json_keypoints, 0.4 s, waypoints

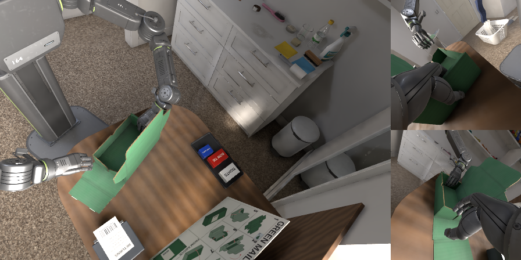R 460 -179 101, 2 19 -98, 42 89 19, 42, tips 12 12 104, 18 67 106, 3 67 105, -11 67 102, -23 69 92. L 503 106 22, -2 -12 -99, 23 97 -12, 5, tips 14 -27 104, 18 -47 106, 4 -43 105, -10 -40 102, -24 -41 92. Base. Camera 797 -266 888, -11 51 -86, 82 54 22
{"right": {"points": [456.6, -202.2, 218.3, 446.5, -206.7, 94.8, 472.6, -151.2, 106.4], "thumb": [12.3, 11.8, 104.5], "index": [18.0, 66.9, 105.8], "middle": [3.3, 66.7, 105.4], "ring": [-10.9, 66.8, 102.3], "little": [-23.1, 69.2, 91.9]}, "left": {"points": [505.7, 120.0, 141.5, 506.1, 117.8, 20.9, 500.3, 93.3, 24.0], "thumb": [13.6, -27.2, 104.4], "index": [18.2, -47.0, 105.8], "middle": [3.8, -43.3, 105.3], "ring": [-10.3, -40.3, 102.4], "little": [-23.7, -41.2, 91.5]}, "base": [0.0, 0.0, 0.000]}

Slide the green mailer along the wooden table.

{"right": {"points": [451.2, -275.0, 198.5, 451.0, -257.2, 75.8, 457.6, -200.1, 99.9], "thumb": [12.3, 12.2, 104.6], "index": [18.0, 66.5, 105.5], "middle": [3.3, 66.2, 105.5], "ring": [-10.9, 66.4, 102.3], "little": [-23.1, 68.1, 91.7]}, "left": {"points": [504.4, 123.6, 157.9, 505.1, 124.3, 36.9, 497.5, 94.3, 40.7], "thumb": [13.8, -24.8, 103.7], "index": [18.3, -51.0, 105.4], "middle": [3.8, -47.6, 104.6], "ring": [-10.3, -45.0, 102.2], "little": [-23.6, -46.1, 91.5]}, "base": [0.0, -0.3, 0.000]}
